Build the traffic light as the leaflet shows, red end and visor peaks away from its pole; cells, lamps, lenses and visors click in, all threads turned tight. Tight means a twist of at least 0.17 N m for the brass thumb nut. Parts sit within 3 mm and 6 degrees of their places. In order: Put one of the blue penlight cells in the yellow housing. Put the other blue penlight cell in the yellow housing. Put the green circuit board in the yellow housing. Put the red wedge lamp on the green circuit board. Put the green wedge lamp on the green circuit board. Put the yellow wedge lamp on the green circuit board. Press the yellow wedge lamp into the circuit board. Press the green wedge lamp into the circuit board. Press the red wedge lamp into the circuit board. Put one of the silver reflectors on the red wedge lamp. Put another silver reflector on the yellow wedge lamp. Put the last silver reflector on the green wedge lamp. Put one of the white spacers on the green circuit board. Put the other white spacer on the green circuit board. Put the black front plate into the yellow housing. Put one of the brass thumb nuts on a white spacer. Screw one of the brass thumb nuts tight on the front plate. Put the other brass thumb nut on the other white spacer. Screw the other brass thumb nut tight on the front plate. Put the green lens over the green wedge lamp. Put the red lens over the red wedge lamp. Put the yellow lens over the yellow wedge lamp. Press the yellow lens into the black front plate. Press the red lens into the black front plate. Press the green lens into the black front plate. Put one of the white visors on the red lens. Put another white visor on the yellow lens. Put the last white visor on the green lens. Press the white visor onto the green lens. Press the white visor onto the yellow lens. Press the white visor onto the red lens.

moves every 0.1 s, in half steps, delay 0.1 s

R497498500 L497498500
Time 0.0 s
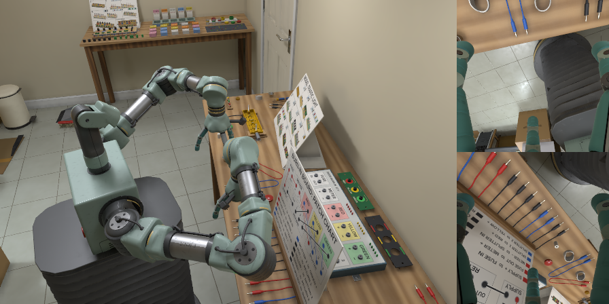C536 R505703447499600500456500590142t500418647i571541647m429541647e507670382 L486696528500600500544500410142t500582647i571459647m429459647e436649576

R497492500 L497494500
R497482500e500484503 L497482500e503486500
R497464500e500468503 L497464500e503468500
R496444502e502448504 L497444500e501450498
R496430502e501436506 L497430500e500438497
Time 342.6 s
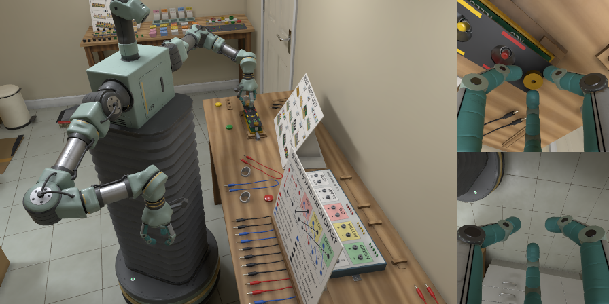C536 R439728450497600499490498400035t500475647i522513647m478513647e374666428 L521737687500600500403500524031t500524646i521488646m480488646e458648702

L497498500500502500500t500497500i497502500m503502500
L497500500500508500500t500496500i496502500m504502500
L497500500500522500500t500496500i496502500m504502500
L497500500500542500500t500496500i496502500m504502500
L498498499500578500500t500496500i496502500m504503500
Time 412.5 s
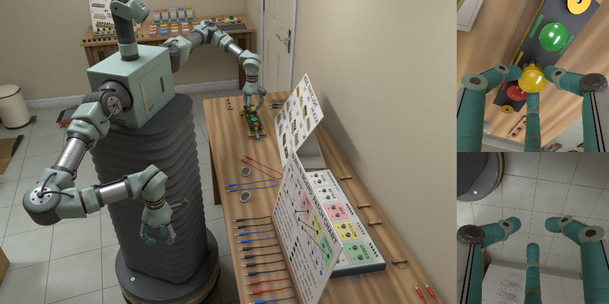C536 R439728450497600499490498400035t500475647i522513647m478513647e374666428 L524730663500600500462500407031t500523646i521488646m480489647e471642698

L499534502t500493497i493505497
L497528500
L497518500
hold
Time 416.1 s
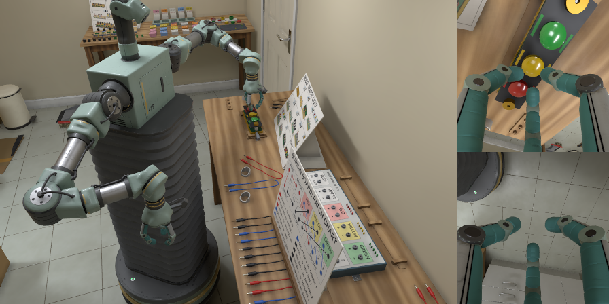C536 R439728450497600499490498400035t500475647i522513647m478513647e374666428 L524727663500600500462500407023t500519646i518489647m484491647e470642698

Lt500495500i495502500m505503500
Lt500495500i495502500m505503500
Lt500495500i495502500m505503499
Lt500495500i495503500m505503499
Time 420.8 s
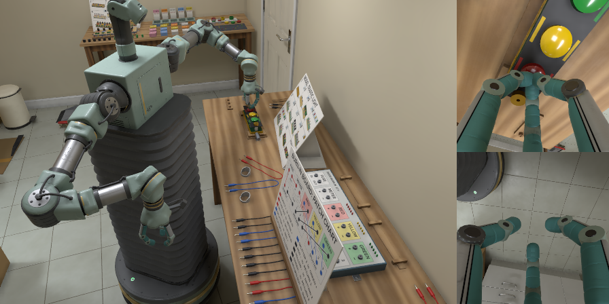C536 R438729449498600499490499400035t500475647i522513647m478513647e374667428 L523735676501600500462500408000t500505646i506497646m496497645e466642700

L502476474
L506468446
L507470419
L508478401
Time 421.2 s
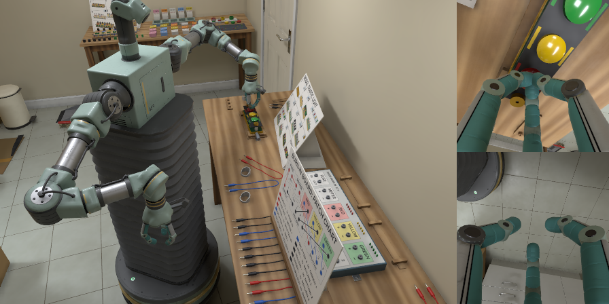C536 R439728450497600499490498400035t500475647i522513647m478513647e374666428 L524732672500600500462500408000t500505646i506497646m496496646e466642700

L509490391
L511500395
L510512409
L508522433t500472478i466520466m535521464
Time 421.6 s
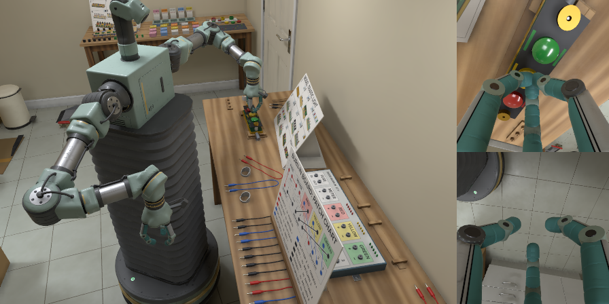C536 R439728450497600499490499400035t500475647i522513647m478513647e374666428 L525731656500600500462500408000t500505646i506497646m496496646e473643697

L503532460t500477484i472517475m529517474
L500536480t500483489i479513483m523513482
R497498500 L498540493t500490493i486509490m515509489
L497540498t500488492i484510488m517510488
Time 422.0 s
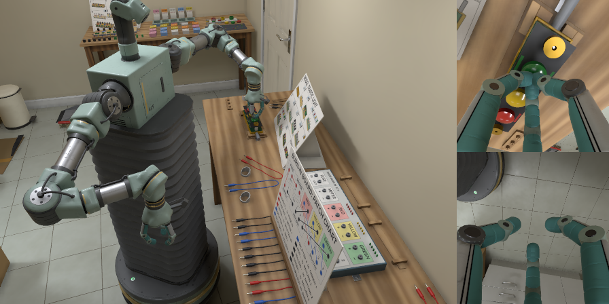C536 R439728450497600499490499400035t500475647i522513647m478513647e374666428 L526734650500600500462500407000t500505646i506497646m496496646e480645694

Lt500477484i471517474m529518474
Lt500470477i464521463m536522463
hold
L497528500
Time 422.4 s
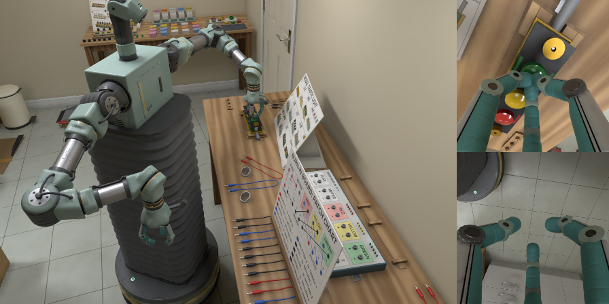C536 R438728450498600499490499400035t500475647i522513647m478513647e374666428 L526735649501600500462501407000t500504644i506496645m496495644e480646693

L499512502t500471478i464522464m536523464
L497506500
L497504500t500500502i498502502m501503502
hold
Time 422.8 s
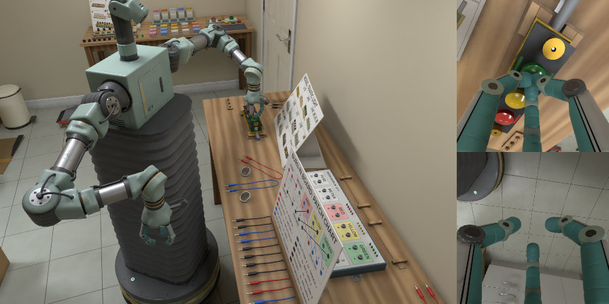C536 R438728450497600499490499400035t500475647i522513647m478513647e374667428 L526735649500600500462500407000t500504645i506496645m496496645e480646693

L497506500t500496498i493504496m506505496
Lt500480487i476514481m523515481
Lt500469477i464520465m534522465
Lt500468475i462521461m537523461
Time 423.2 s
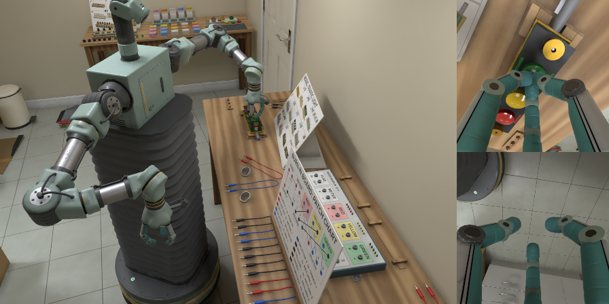C536 R439728450497600499490499400035t500475647i522513647m478513647e374666428 L527734649501600500462500408000t500505646i506497646m496496646e480646693

L496494502t500469476m536522462
L496472502i463521462
L496452502
L499440502
L497448500
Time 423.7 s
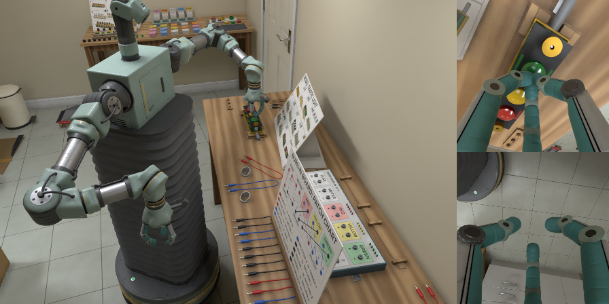C536 R439728450497600499490498400035t500475647i522513647m478513647e374666428 L526731649500600500462500408000t500505646i506497646m496496646e479645694

L497466500
hold
hold
Lt500472478i465519465m533521466
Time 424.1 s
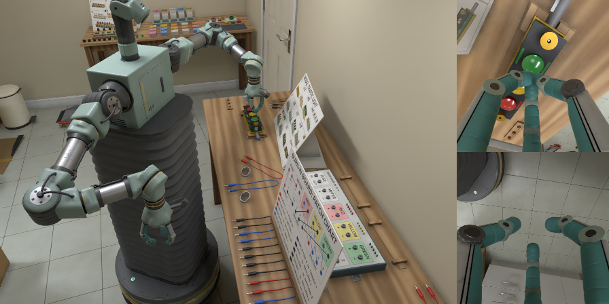C536 R439728450497600499490498400035t500475647i522513647m478513647e374666428 L526726649500600500462500408000t500505646i506497646m496496646e477644695

Lt500477484i471516474m528517475
Lt500484489i478512483m521513483
L496494489500494500500t500488491i482510485m517510486
L493492470501484498500t500506497i500500495m499500496
L491486440501466498500t500526500i520488500m478488501
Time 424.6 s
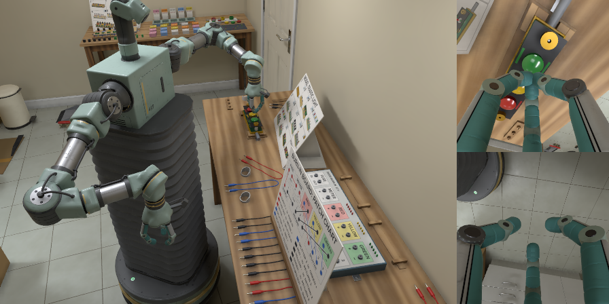C536 R439728450497600499490498400035t500475647i522513647m478513647e374666428 L526726649500600500463500407000t500506646i507497646m496496645e477644695

L488480407501450496500t500528501i527484502m471484502e553506470
L483476384501434496500t500524502m475486503e569506457
L481472367501426496500i512493501m487493501e584506443
L479470360501422496500t500504500m496498500
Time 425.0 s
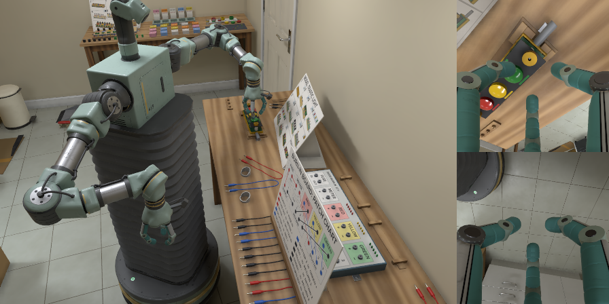C536 R439728450497600499490498400035t500475647i522513647m478513647e374666428 L525723636502600501487501401054t500535646i531483647m470482647e483645691

L479470357500420493500
L477470356500418493500
L477470356500418493500t500499501i499500500m500501500
L479470357498418493500
